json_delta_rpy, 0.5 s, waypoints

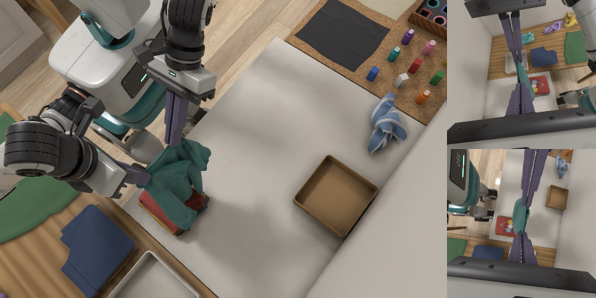R 395 -286 405, 15 23 -96, 99 -10 13, 3. L 405 -187 406, 5 -59 -80, -99 10 -14, 3. Base. Camera 692 -330 1065, -26 25 -93, 85 52 -10

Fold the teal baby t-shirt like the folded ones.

{"right": {"position": {"x": -2.8, "y": -24.3, "z": -1.5}, "rotation": {"roll": 0.1, "pitch": -0.2, "yaw": 0.0}, "grip": 0.00}, "left": {"position": {"x": -3.6, "y": -23.9, "z": -2.5}, "rotation": {"roll": -0.1, "pitch": -0.1, "yaw": 0.1}, "grip": 0.00}, "base": {"forward": -0.1, "left": 0.0, "turn_left": 0.0}}
